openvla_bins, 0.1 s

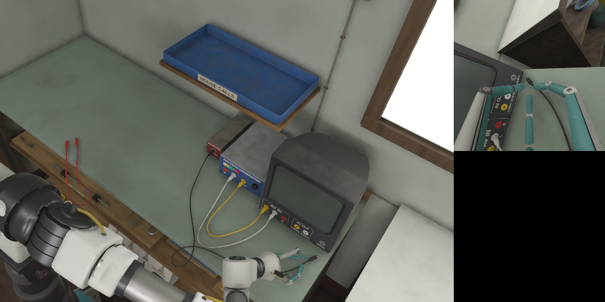R 235 354 1381, 72 7 69, -51 73 45, 22, tips 0 -18 199, 15 8 199, -15 9 200. Base. Camera 1283, 8 -66 -74

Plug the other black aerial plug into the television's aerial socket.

131 128 130 128 128 129 31 128 128 128 128 128 128 128 128 128 128 128 128
